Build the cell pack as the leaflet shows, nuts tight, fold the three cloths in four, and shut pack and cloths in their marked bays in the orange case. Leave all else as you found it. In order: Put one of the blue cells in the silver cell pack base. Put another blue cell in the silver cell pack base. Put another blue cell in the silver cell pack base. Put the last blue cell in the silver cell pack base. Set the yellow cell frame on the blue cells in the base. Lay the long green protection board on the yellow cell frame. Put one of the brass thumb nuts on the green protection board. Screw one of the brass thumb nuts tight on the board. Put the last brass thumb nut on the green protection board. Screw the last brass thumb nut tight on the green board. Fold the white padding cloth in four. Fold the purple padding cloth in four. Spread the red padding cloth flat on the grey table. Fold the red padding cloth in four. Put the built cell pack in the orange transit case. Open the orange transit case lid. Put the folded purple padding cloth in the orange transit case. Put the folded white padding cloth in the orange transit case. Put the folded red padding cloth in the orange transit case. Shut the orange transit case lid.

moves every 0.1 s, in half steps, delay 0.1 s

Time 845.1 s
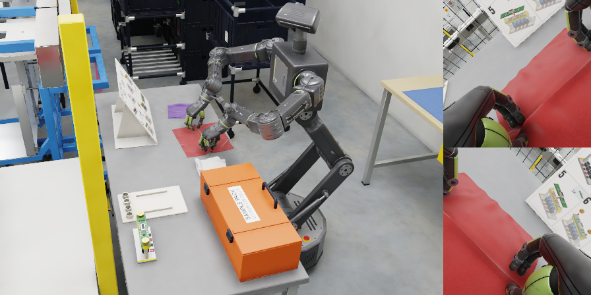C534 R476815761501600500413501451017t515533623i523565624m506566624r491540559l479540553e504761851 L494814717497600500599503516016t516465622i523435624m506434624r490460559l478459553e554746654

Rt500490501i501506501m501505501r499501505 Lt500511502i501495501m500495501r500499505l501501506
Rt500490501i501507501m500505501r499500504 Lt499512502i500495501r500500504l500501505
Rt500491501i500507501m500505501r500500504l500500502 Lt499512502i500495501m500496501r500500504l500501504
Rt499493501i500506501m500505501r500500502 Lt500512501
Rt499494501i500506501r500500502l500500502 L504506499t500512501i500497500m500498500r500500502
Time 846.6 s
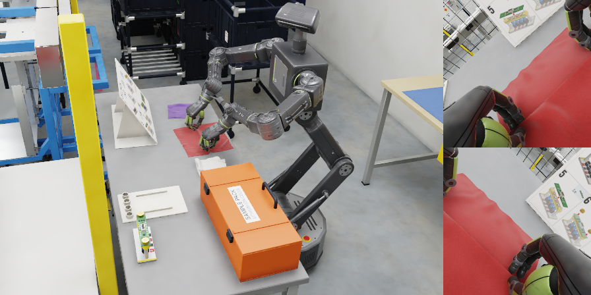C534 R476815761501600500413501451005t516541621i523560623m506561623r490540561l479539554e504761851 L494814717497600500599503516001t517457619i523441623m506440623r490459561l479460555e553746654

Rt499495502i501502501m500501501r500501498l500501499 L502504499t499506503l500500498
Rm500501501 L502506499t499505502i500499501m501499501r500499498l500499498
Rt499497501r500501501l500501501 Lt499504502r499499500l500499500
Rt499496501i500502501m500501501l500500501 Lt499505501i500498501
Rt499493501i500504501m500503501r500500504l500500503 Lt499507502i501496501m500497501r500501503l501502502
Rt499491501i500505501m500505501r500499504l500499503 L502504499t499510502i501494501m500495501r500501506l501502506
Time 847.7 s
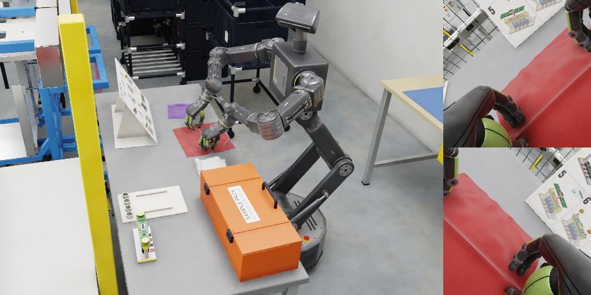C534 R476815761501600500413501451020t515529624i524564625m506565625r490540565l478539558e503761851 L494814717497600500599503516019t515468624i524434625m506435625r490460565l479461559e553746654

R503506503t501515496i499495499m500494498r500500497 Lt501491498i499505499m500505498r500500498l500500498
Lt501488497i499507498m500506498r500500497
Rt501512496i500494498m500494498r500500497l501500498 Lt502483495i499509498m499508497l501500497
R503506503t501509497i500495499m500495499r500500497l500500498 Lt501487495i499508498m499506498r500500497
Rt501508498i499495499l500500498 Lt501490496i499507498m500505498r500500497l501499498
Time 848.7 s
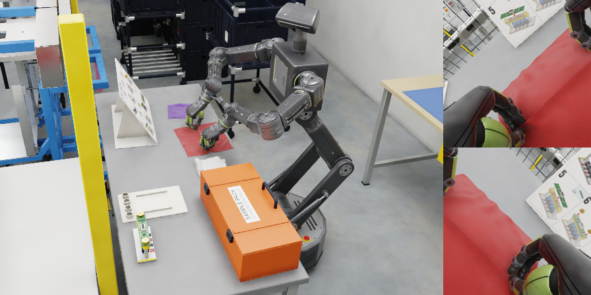C534 R476815761501600500413501451000t517545621i523557624m506556623r490541558l478540553e504761851 L494814717496600500599504517000t516456621i523441625m506442623r490460559l479460553e554747654

Rt501509497i499494499m500495499r500501499l500501499
Rt501510496m499495498l500501499 Li499508497r500499499l500499499
Ri499494498m499494498r499501499 Lt501488495i499509497m500507497l500499499
R503506503t500511496i499493498r499501499 Lr499499499
R503506503 Lr499499499
Rm500496499
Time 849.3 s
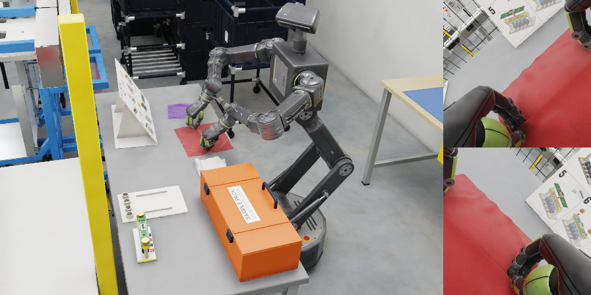C534 R476815761501600500413501451000t516549620i523555624m505553622r490542556l478542551e504761851 L494814717496600500599504517000t516456621i523441625m506442624r490458556l478459551e554747654

Rt501509496i498493498
Rm500495498 Lr500499500
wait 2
Rt501510496 L502504499
hold
Ri499492497
Rm500495498
hold
R503506503 L504502499
R503502503t501511495 L504498499
R503496503 L502492499
R503488503 L500484500499500498500
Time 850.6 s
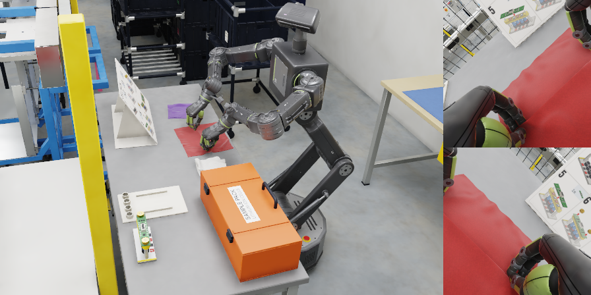C534 R476815761501600500413501451000t516549621i524555624m506552623r490543556l478542551e504761851 L494814717497600500599503516000t516456621i523441625m506443624r490457556l478458551e554746654

R502482501 L501478502
R502478501 L502476501
R502482501501500502500 L502480501499500498500
R502488499t499495504i500498501m500499502r500498510l501497509 L500486500
hold
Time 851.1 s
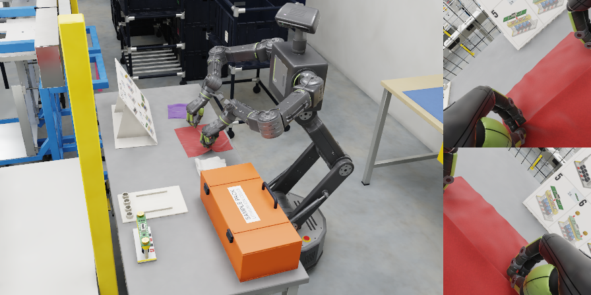C534 R476811762501600501413501451000t516549621i524555624m506552623r490543556l478542551e503759851 L495809717498600499599502516000t516456622i523441625m506443624r490457556l478458551e554744654

Ri500496500
Rt499502499i499496499m500498499l500500502 Lm500507497
Rt499505498i499496499m500497499r500500497l501501498
Rt499503499m500498499l501500497
Rt499502499i499497499m500499499r500500498l501500498 Lt501487495m499507497
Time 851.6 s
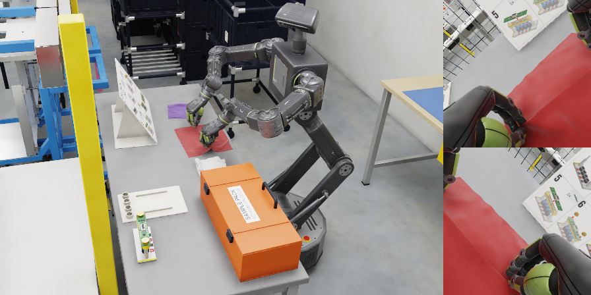C534 R476811762501600501413501451000t516546624i524554626m506551625r490541565l479539559e503759851 L494809717499600499599501517000t517456622i523441625m507443624r490457556l478458551e554743654

Rt499498500i499499499m500502500r500500501l500500501
Rt499491500i500505499m500507500r500500502 Li499509497
R502496501500502500500t499489500i500506499m500509500r500500502
Rt499487500i500508500m500510500r500500502l500500501 Lm500508496
R500496500498502501500 Lt501487494i498510497
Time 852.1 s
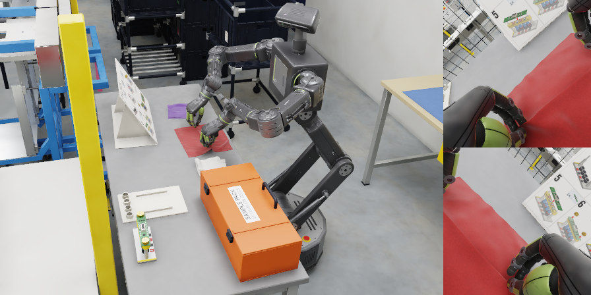C534 R476811762501600501413501451003t515539624i524557625m506557625r490540565l479539559e503759851 L494809717499600499599501517000t517456622i524441625m506443624r490457556l478458551e554743654

Rt500493500i500506500m500506500
Ri500504500
R502498501t500494500i500506500m500506500 Lt501486494
R502498501500502500500
Rt500494500i500505500m500506500
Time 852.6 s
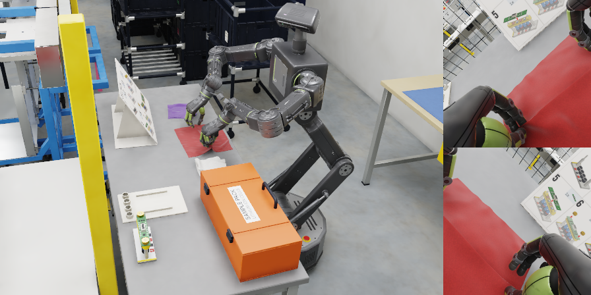C534 R476811762501600500412501452023t515528624i524566625m506566625r490540566l479539559e503759851 L494809717499600499599501516000t517456622i523442625m507443624r490457556l478458551e554743654

R502496499
Rt500494500i500505500m500505500
R501498502499502502500
R501502502t500496500i500504500m500504500
R502506501
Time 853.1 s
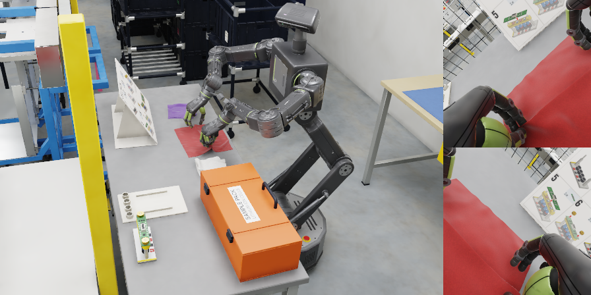C534 R476810762500600500412500453038t515520624i524573625m506574625r490540566l479539559e503759851 L494809717499600499599501516000t517456622i523442625m507443624r490457556l478458551e554743654

R502506499
R502506499
R502504501
R502502501
hold
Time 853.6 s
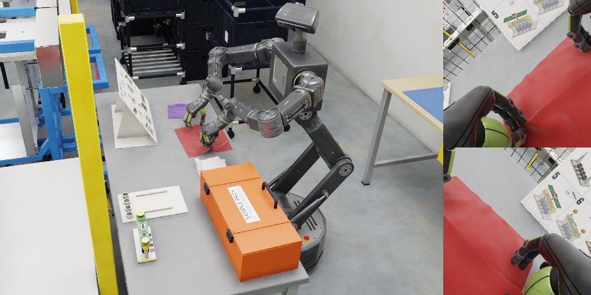C534 R476812762500600500411500454043t515518624i524576625m506576625r490540566l479539559e503760851 L494809717499600499599501516000t517456622i523442625m507443624r490457556l478458551e554743654

hold
hold
R502500499
R502506499
R502510501
R502508501
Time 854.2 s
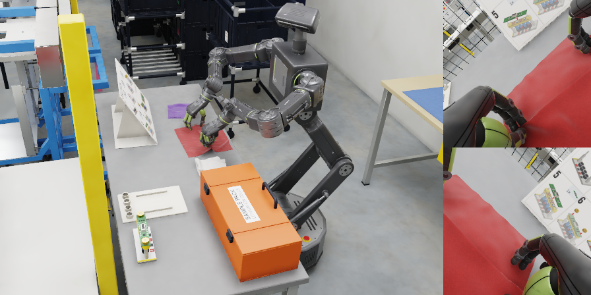C534 R476814762500600500411500454043t515518624i524576625m506576625r490540566l479539559e503761851 L494809717499600499599501516000t517456622i523442625m507443624r490457556l478458551e554743654

R501504502
R502504499
R502504499
R502506501
Rt501500501
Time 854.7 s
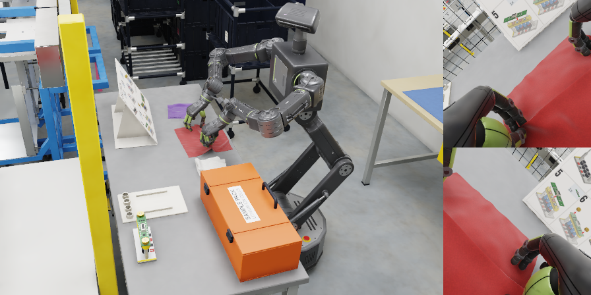C534 R476815761500600500411500454043t514518624i524576625m506576625r490540566l479539559e504762851 L494809717499600499599501517000t517456622i523442625m507443624r490457556l478458551e554743654

hold
Rm501500501
hold
Rt502499500
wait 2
Rt502498500i500502500m499502499
R502506501501500498500m499503500
Rt502500501i500499500m499501500
Ri500499500
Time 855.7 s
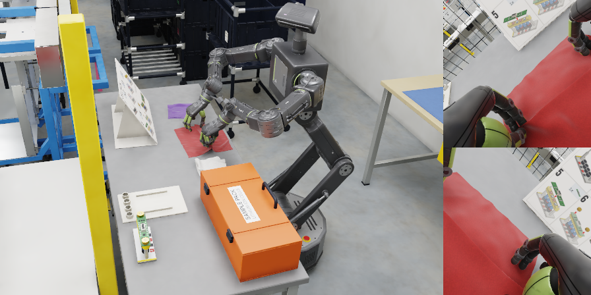C534 R476815761501600500411501453045t515517624i524576625m506577625r490540566l479539559e504762850 L494809717499600499599501516000t517456622i523442625m507443624r490457556l478458551e554743654

Rt500509499i500497500m500497500r500500499l500500499
Rt501517497i499493499m500493498r500500497l501500497
Rt501523495i499490499m500490498
Rt501516496m500492498r500500497
Rt500506499i500494500m500495500r500500497l501501497
Rt500498501
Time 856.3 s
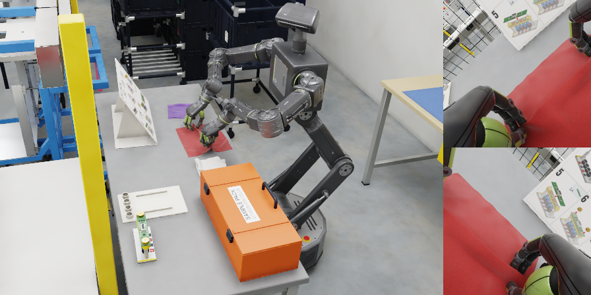C534 R476815761500600500411500453015t516537621i523567624m506567623r490540563l479539557e504762850 L494809717499600499599501516000t517456622i523442625m507443624r490457556l478458551e554743654

R505506503t499495502i501499500r500500497
Rt499495502m500500501r500501497l500500498
R503506503501500498500t499495502i500501501l500501498
R503506503i500501501r500501499l500501500
Rt500496501m500501501r500501501
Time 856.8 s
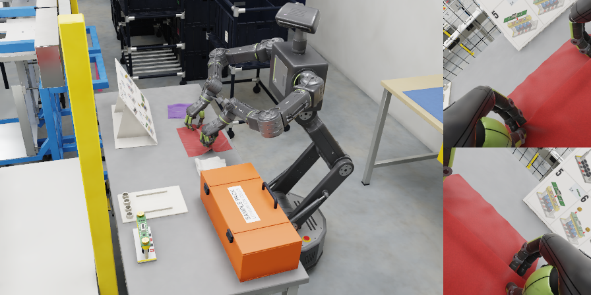C534 R476815761500600500411500454016t515534623i523564624m506565624r490541559l479540553e504762850 L494809717499600499599501516000t517456622i523442625m507443624r490457556l478458551e554743654

Rt500495501i501504501m501503501r500500503l501499502
Rt500492501i501506501m501505501r500500504l501498503
Rt500491501i501507501r500500504l501498504
Rt500491501i500507501m500505501r500501503
Rt500493501i500506501m500504501r500500502l500500502
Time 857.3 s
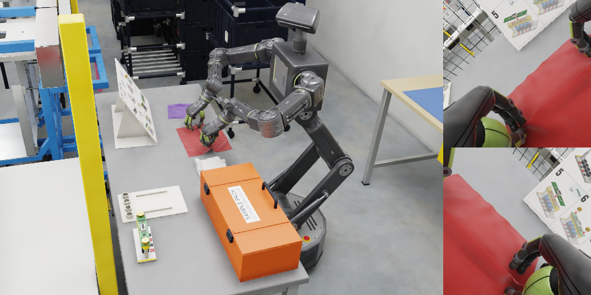C534 R476815761501600500411500453026t515527624i524567625m507568625r490541563l479539557e504762850 L494809717499600499599501516000t517456622i523442625m507443624r490457556l478458551e554743654

Rt500496501i500503501m500502501r500500502l500500502
R503506503t500499501r500499502
Rt500508499i500498500m500497500r500499500
Rt501515496i500494498m500494498r500500497l500500498
Rt502522494i499490498m499490497
Ri499491498r500500497l501500497
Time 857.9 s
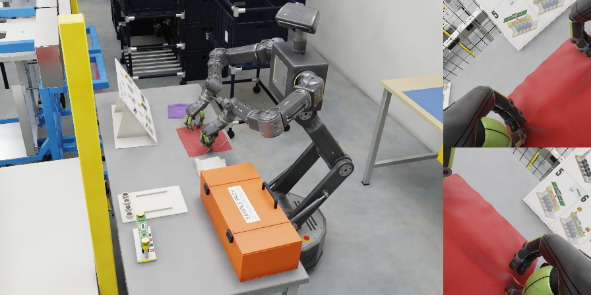C534 R476815761501600500411501454017t516534622i523566624m506566624r490541564l479539558e504762850 L494809717499600499599501516000t517456622i523442625m507443624r490457556l478458551e554744654

Rt501510497i499494499m500494498r500500497l501501497
Rt500503500i500496500m500497500
R503504503t499498502i500499501m500499501r500500497l500500498
R502506501t499495503i500500501m500501502r499500497l500500498
Rt499495502l500500498
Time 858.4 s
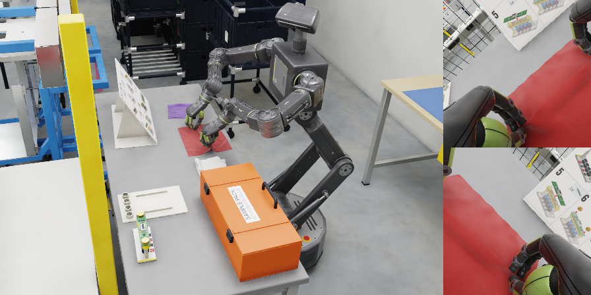C534 R476815761501600500411501454001t517543620i523559624m506559623r491541560l479539554e504762850 L494809717499600499599501516000t517456622i523442625m507443624r490457556l478458551e554743654

R505508503t499495502i501501501r500501498
Rt499495502r500501499
Rt499493502i501503501m500502501r500500502l500500502
R505506503t499490503i501505502m500504502r500499504l500500505
Rt499488503i501506502m500505502r500499508
Rt499488503i501506502l500500503
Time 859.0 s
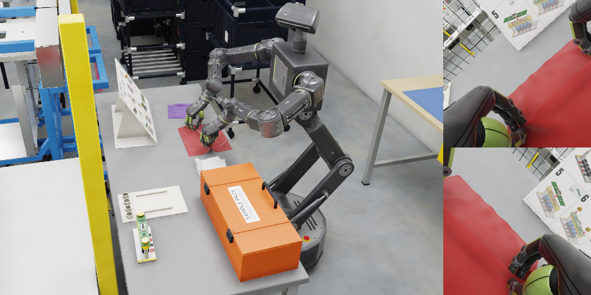C534 R476815761501600500411501454006t516538622i523559624m506561624r490540561l479539556e504762850 L494809717499600499599501517000t517456622i523442625m507443624r490457556l478458551e554743654

Rt499488502i501506501m501504501l500500502
Rt499489502i501507501m501504501l500500502
R503508503t500489502m501504501
R503506503t500494502i500503501m500502501
Rt501506499i499497499m500497499r500500499l501500500
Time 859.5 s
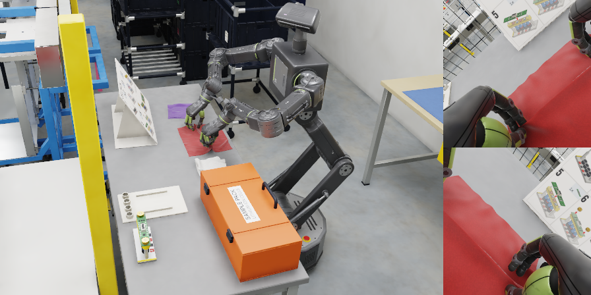C534 R476815761501600500411501454018t515531624i524564625m507564625r490540566l478539559e504762850 L494809717499600499599501516000t517456622i523442625m507443624r490457556l478458551e554743654

Rt501515496i499492498m499492497r500500497l501500497
Rt502520493i499489497m499490496
Rt502516494r500500497
Ri499494498m500495498r500500497l501500498
Rm500496499l501500498
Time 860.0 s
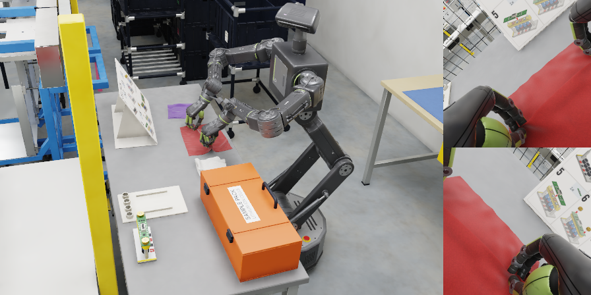C534 R476815761501600500411501454000t517544620i523557623m506556622r490540563l479539556e504762850 L494809717499600499599501516000t517456622i523442625m507443624r490457556l478458551e554743654

R503504503t500507498i499495499r500500497l500500498
R503506503t500505499i499496499m500498500r500500497l500500498
Rt499501500i500498500m500500501l500500498
Rt499499501i500499500r500501497l500501498
Rt499497502m500501501
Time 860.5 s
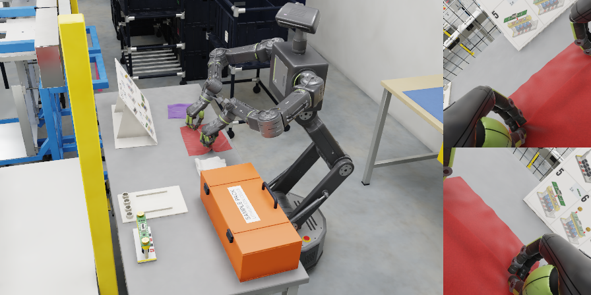C534 R476815761501600500411501453000t516543621i523557624m506556624r491540559l479540553e504762850 L494809717499600499599501517000t517456622i523442625m507443624r490457556l478458551e554743654

R503508503t500499501m500499500
Rr499502499l500501499
Rt500504498i500496499m500497499r499502500l500501500
R503506503t501511496i499493498m500494498
Rt501513495i499492498m500494497r500501500
Rm500494497l500500499
Ri498492497r500501499
Rt501514494m499493497
Ri498491497
hold
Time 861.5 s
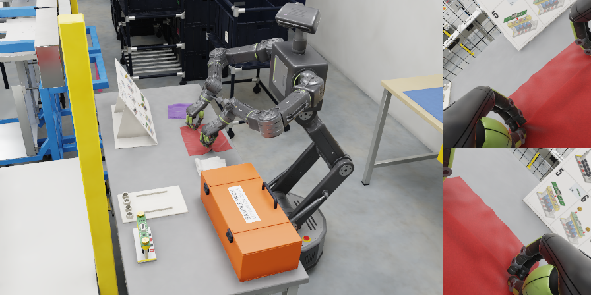C534 R476815761501600500411501453000t516543622i523556624m506555624r490543556l478541551e504762850 L494809717499600499599501516000t517456622i523442625m507443624r490457556l478458551e554743654

R503508503
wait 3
R503504503 L500496500
R503498503 L498492501
R501488504502502499500 L496488501
R499478502 L496484501
R498470501 L496480501500502500500
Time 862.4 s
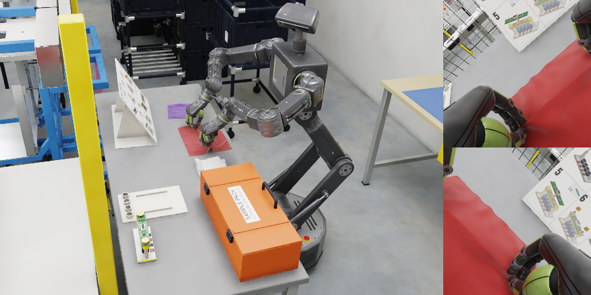C534 R476814762501600501411501454000t516543622i523556625m505554623r490543556l478541551e504761850 L493807717499600499599501517000t517456622i523442625m507443624r490457556l478458551e553743654

R498468501501502502500 L494478500502502499500
R499470502 L494480500
R498472501t501515494 L496484499499502498500
R498480501 L496488501
R498486501 L498490501500500500500
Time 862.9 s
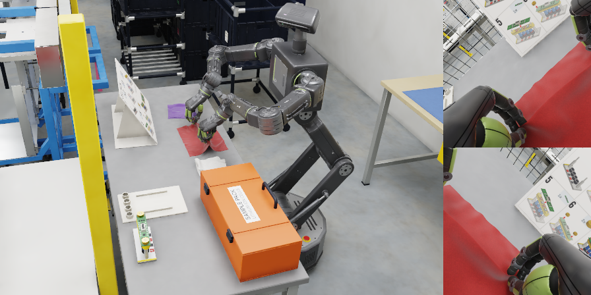C534 R475806762500600501411501455000t516543622i523556625m505554624r490543556l478541551e502758850 L492803717500600500599500515000t517456622i523442625m507443624r490457556l478458551e553740654

R501492502500502500500i499490496m500494497 L500494500
hold
hold
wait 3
R498496501 L498496499
R493490498 L491490498
